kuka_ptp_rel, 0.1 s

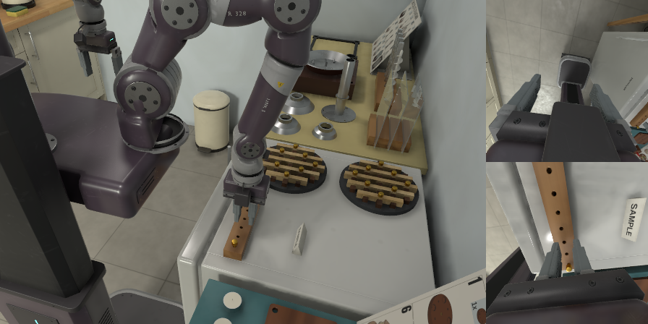R joints 75 27 47 124 -2 -17 107, 112 -366 65, 1 1 -100, 1 -100 -1, 24. L joints -7 13 24 112 0 32 7, 387 147 231, 0 0 -100, 0 -100 0, 94. Torso joints 832. Base. Camera -475 -504 704, 76 19 -62, 27 -96 3

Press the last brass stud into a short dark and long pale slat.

R: PTP_REL {A1 5.40, A2 -0.15, A3 0.54, A4 0.42, A5 0.12, A6 -0.81, A7 -5.51}
